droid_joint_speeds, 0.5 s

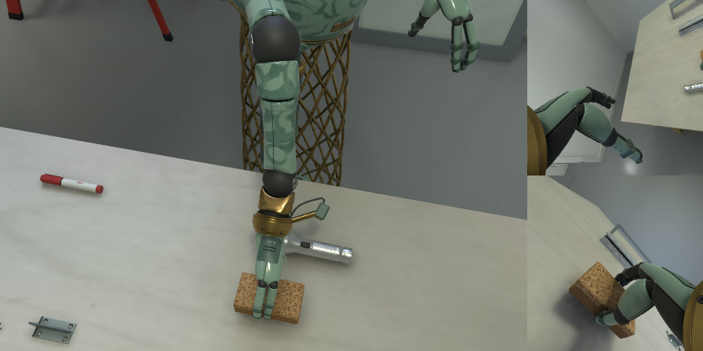R joints 100 23 -6 77 33 30 -14, 483 -414 948, 16 -17 -97, 69 -69 24, 57, tips 13 5 105, 18 75 106, 3 75 105. L joints 142 4 72 98 103 72 -90, 378 -38 1231, 0 0 -100, -100 0 0, 81, tips 13 10 103, 18 -89 104, 3 -89 105. Torso joints 831. Camera 723 -574 1675, -50 32 -80, 54 84 0

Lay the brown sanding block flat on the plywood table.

[-0.32, -0.14, 0.00, -0.42, 0.28, -0.14, -0.09, 0.45, -0.002, -0.052, 0.009, 0.000, 0.025, 0.000, 0.000, 0.022, 0.003, 0.00, 0.00, 0.00, 0.00, 0.00, 0.00, 0.00, 0.00, 0.000, 0.000, 0.000, 0.000, 0.000, 0.000, 0.000, 0.000, 0.000, 0.000]
